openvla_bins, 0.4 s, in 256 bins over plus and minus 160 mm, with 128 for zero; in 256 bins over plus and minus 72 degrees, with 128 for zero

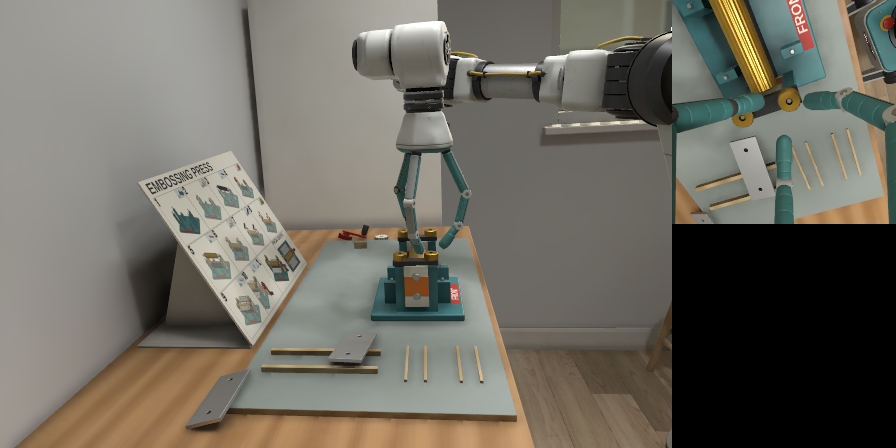R 142 29 903, 5 97 22, 51 17 -85, 40, tips 0 -26 199, 23 13 199, -23 13 199. Base. Camera 379, -6 -97 -23

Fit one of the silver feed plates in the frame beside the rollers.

88 131 103 126 102 128 129 128 110 128 143 137 128 112 137 128 128 128 128
